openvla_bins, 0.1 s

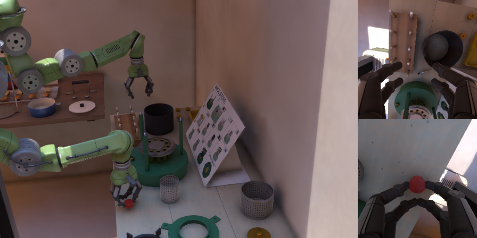R -196 299 1536, 3 88 48, -83 28 -47, 27, tips 18 -21 146, 18 21 146, -18 6 142, -18 -6 142. L -182 -120 1914, 2 88 48, 96 -16 24, 59, tips 18 37 147, 18 -38 146, -18 -38 146, -18 38 146. Base. Camera 1034, -2 -88 -48

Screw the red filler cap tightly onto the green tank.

122 116 138 127 103 114 24 128 128 128 128 128 128 128 128 128 128 128 128 128 128 128 128 128 128 121 128 128 128 128 128 128 128 128 128 128 128 128 128 128 128
